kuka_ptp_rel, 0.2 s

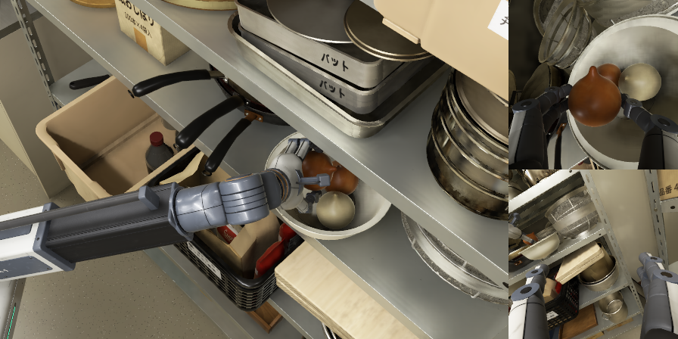R joints 23 96 32 80 -63 34, 654 -194 1235, 78 62 -10, 54 -74 -40, 126, tips 0 -75 146, 12 74 147, -12 74 147. L joints -2 115 208 -40 -78 80, 747 305 1332, 52 62 -59, 11 -73 -67, 65, tips 0 45 145, 12 -37 146, -12 -38 147. Torso joints 701. Camera 612 -296 2207, 3 57 -82, 100 0 3

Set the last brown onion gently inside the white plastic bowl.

L: PTP_REL {A1 3.31, A2 0.37, A3 7.5, A4 8.20, A5 -3.27, A6 -2.57}
L: GRIP(50.0)
